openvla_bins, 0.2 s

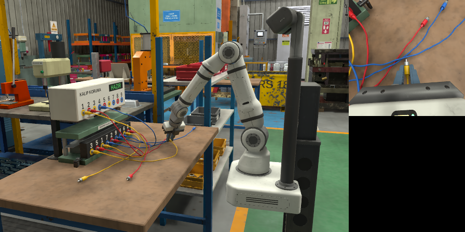R -25 126 1685, -22 72 66, 90 -11 42, 14. Base. Camera 1381, -1 -98 -22

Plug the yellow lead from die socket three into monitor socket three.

127 104 112 128 123 127 0 128 128 128
